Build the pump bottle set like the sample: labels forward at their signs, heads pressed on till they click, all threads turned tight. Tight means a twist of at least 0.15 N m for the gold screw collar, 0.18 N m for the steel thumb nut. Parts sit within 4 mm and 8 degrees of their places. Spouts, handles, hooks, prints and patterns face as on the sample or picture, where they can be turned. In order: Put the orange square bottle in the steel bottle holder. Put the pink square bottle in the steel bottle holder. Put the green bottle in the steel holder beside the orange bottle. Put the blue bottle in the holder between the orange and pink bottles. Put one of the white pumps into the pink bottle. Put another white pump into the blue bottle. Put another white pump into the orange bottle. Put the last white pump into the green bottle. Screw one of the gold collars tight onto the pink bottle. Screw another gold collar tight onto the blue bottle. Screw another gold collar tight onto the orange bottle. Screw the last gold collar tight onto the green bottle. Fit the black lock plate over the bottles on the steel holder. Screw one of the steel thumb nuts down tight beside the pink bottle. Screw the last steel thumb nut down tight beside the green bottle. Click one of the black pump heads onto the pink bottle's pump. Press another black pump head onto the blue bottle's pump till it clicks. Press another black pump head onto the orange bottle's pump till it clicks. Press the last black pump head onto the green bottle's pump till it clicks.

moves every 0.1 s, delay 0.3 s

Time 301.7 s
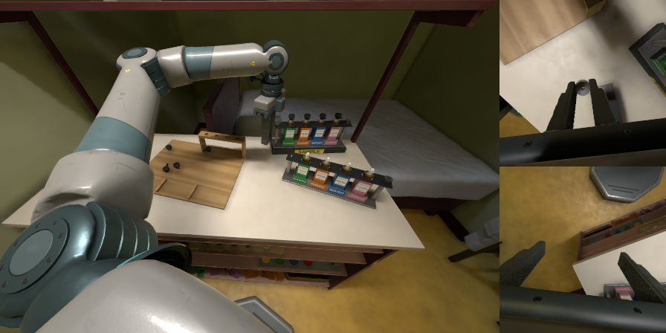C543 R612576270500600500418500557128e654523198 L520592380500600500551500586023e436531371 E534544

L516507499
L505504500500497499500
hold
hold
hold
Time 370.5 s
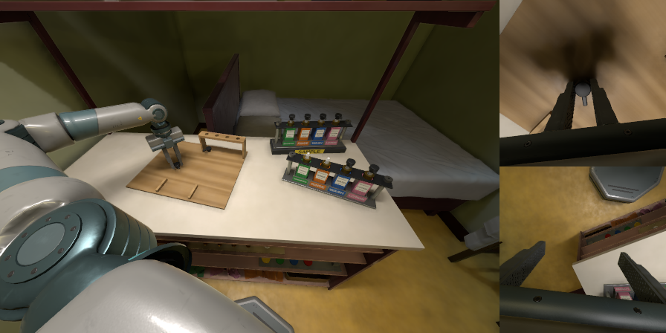C543 R612576270500600500418500557128e655523198 L416633391500600500580500561026e362555326 E534544

L502485498
L506471497500501500500
L523455495500506500500
L541446492500510500500
L556442490500514500500
L564441489500515500500
L567443488499516500500
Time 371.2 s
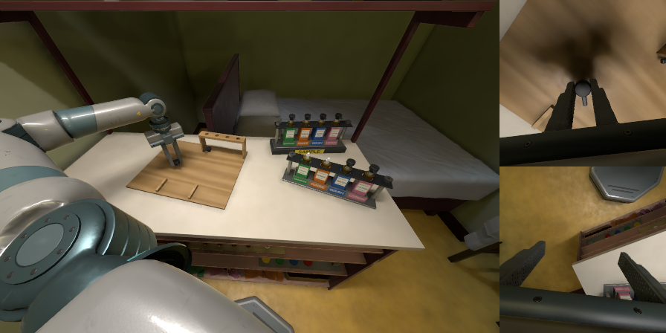C543 R612576270500600500418500557128e655523198 L418626390500600500580500559026e363555326 E534544

L570446488499516500500e539478543
L573453487500516500500
L577460486500516500500
L581472485500516500500
L585482485500516500500
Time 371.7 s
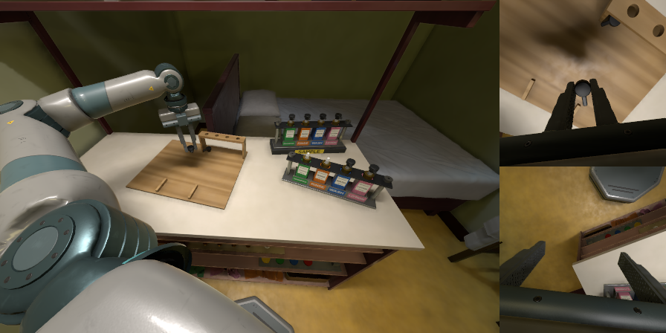C543 R612576270500600500418500557128e655523198 L443604386500600500591500542026e373549340 E534544

L587491485500516499500e566477542
L588495485500516499500e570479539
L587497485500516499500e574481535
L587498485500516499500e578483531
L587499485500516499500
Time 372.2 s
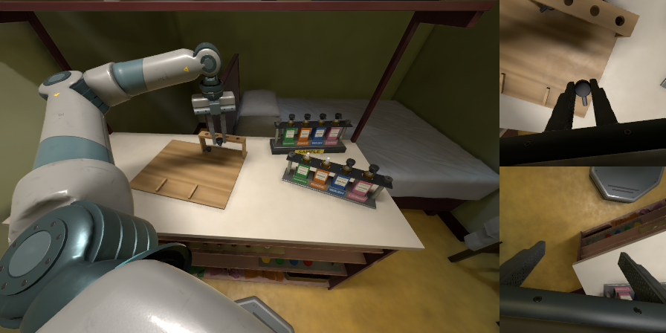C543 R612576270500600500418500557128e654523198 L475593381499600500598501521026e395539357 E534544

L588499485500516499500
L587500485500516499500
L588500485500516499500
L587500485500516499500
L587499485500516499500
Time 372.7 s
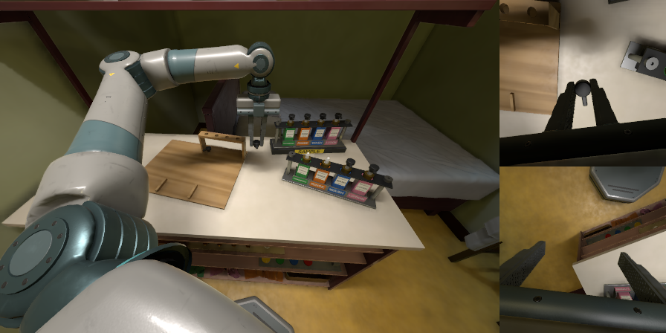C543 R612576270500600500418500557128e654523197 L510592376499600500600501498026e426532370 E534544

L587499485501516499500e589495495
L586499486501516499500
L579499487501514499500
L568500489501513499500
L548504492501509499500
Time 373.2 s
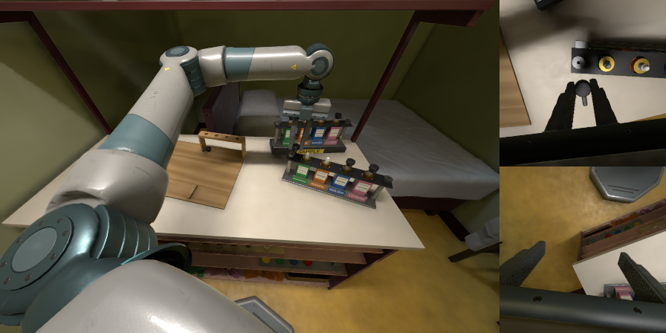C543 R612576270500600500418500557128e654523197 L545593370499600499597501476026e461530372 E534544

L530508495500507499500
L513508498
L505504500500502499500
L500501500
hold
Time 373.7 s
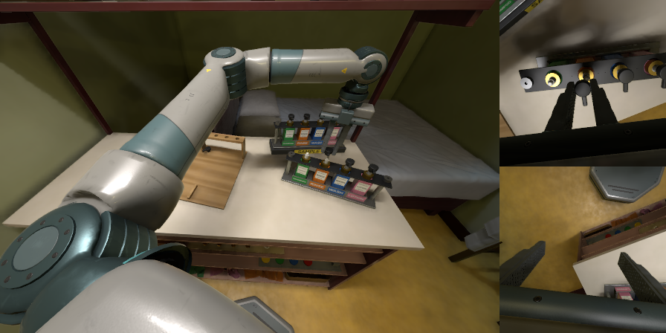C543 R612576270500600500418500557128e653523198 L570594365499600500592501461026e485531367 E534544

hold
hold
hold
hold
L497499501
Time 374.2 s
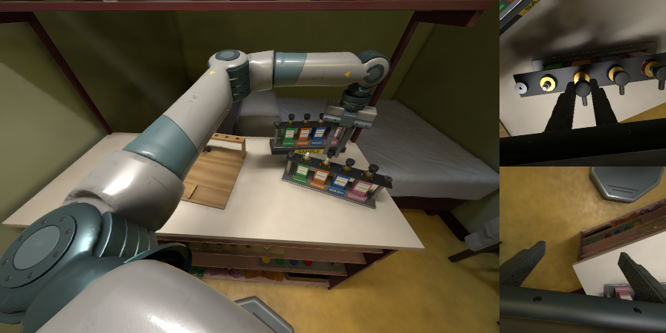C543 R612576270500600500418500557128e654523197 L572595365500600500591500459026e487532367 E534544

L496499501
hold
hold
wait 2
L499503499500501500500
L499506499
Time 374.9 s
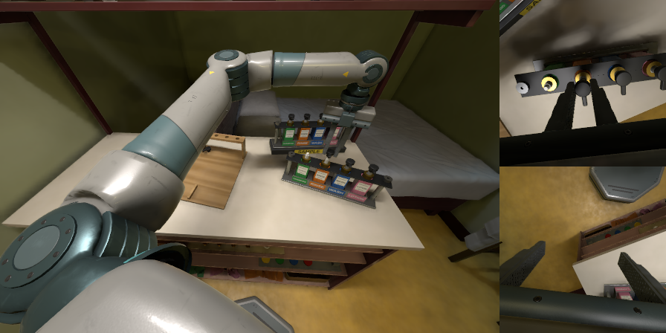C543 R612576270500600500418500557128e654523197 L572595366500600500591500459026e486532367 E534544

L499507499500502500500
L499505499
L499504500
L498503500
L498503500
L498503500
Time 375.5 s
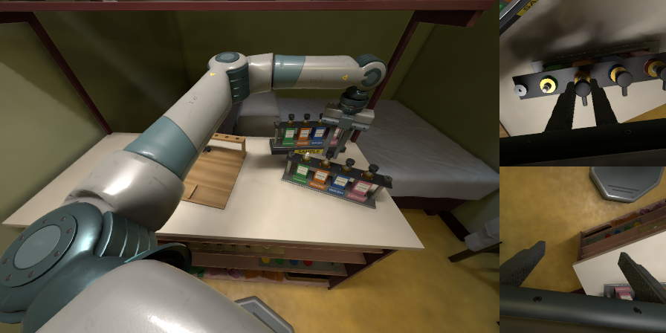C543 R612576270500600500418500557128e654523197 L572597365500600500590500457026e487533367 E534544

hold
hold
hold
L498508500
L498514500
L498518500
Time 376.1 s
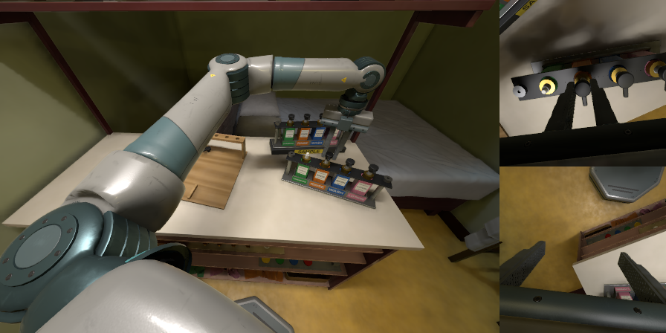C543 R612576270500600500418500557128e654523197 L572599366500600500590500457026e487534367 E534544

L498519500
L498517500500500500500
hold
hold
hold
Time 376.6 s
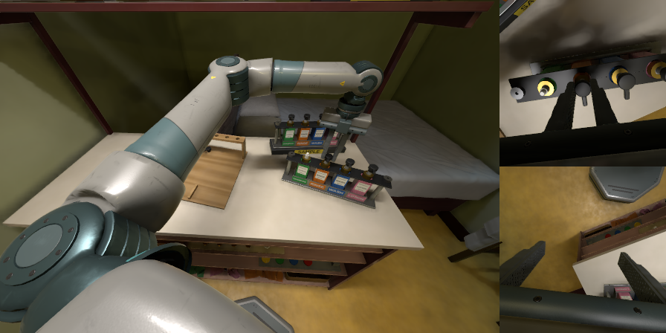C543 R612576270500600500418500557128e654523198 L572601366500600501590500457026e487535368 E534544

L497508500
L497501500
L497498500
L497496500
hold
hold
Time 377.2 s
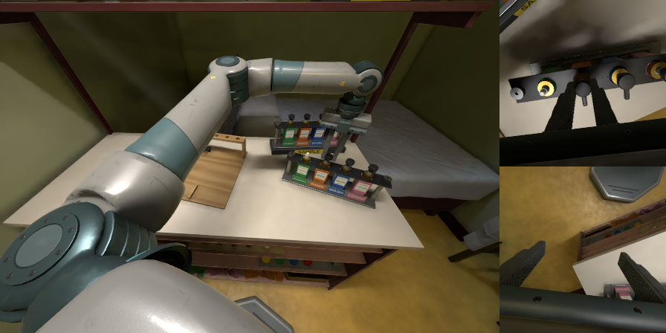C543 R612576270500600500418500557128e654523198 L572600366501600501590500457026e487535368 E534544

hold
hold
hold
L499499499
L499500499500500500512
